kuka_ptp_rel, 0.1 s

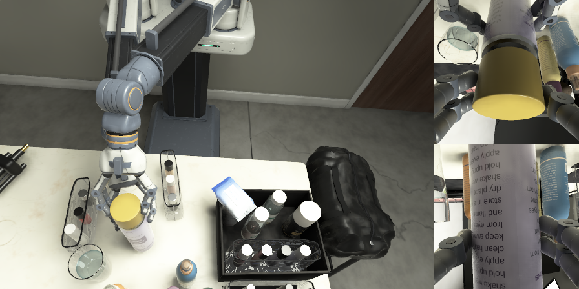R joints -6 77 158 49 -15 -142, 827 -46 958, 88 28 -38, -30 95 0, 59, tips 0 -39 145, 12 36 146, -12 37 146. L joints -19 97 260 -12 -63 -70, 833 -46 1064, 58 0 -82, 0 100 0, 56, tips 0 39 146, 12 -34 147, -12 -34 147. Torso joints 672. Camera 1045 107 1642, -56 7 -82, -1 100 9

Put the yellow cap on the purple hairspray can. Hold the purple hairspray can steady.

R: GRIP(44.1)
L: PTP_REL {A1 0.00, A2 -0.32, A3 -0.4, A4 -0.03, A5 0.31, A6 0.07}
L: GRIP(42.4)
